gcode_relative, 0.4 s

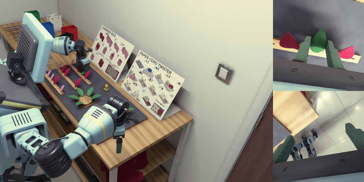R 420 -471 207, 0 0 -100, -35 -94 0, 110. L 637 321 59, 15 1 -99, 7 -100 0, 33. Base. Camera 14 -1089 1062, 50 62 -61, 82 -57 9

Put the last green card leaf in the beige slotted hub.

T2 G91 G1 X0.1 Y0.1 Z21.4 A0.0 B0.0 C0.0 S32.7
